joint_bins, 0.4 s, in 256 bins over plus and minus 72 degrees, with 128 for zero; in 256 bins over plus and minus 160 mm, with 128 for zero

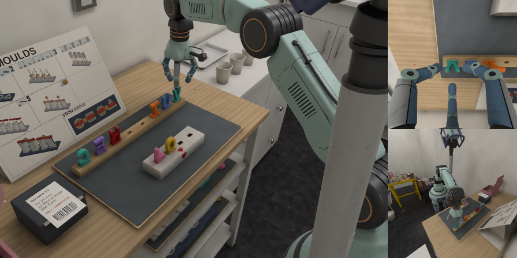R joints 1 42 53 0 76 -78, 624 -11 114, -1 0 -100, 22 97 0, 48, tips 0 -32 147, 27 16 147, -28 16 147. Torso joints 227. Base. Camera -165 550 691, 60 -49 -63, -60 -80 5

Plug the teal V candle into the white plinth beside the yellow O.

128 129 130 128 125 127 67 128 132 128 124 125 128 131 126 128 128 128 128 128
